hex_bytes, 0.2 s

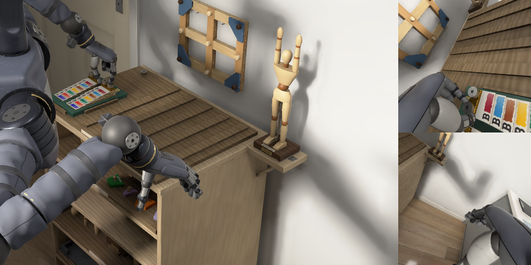R -40 852 1114, 0 100 0, 84 0 55, 96, tips 15 -12 123, 21 106 124, 4 106 125, -13 107 122, -28 104 102. L -277 1034 1988, 0 100 0, -100 0 3, 9, tips 16 -29 125, 15 -63 125, 7 -45 63, -10 -42 56, -22 -41 51. Base. Camera 1109, 2 53 85, 100 -4 0

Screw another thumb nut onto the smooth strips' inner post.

8008008008008008000008008008008008008008008008008008008008008008007F67F67F37F881B33AE047FE8308047FF7DC80280180D80E800800800800800800800800800
